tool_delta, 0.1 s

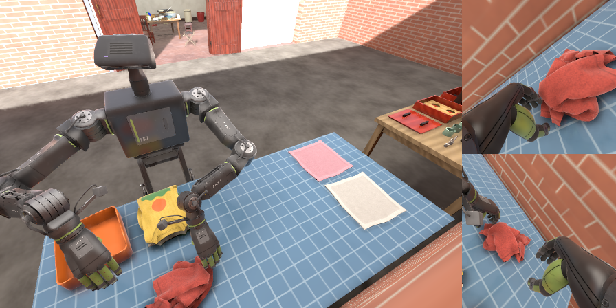R -326 607 214, 1 100 0, 76 -1 -64, 45, tips 15 17 124, 21 77 126, 4 77 125, -13 77 121, -28 79 109. L -95 774 301, 0 100 0, -50 0 86, 42, tips 15 -18 124, 21 -75 125, 4 -75 125, -12 -76 122, -27 -78 109. Base. Camera 1607, 0 68 74, 100 0 0

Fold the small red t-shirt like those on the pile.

R498494496501501501499t500500500i500500500m500500500r500500500l500500500 L502498507500499488501t500500500m500500500r500501500l500500500
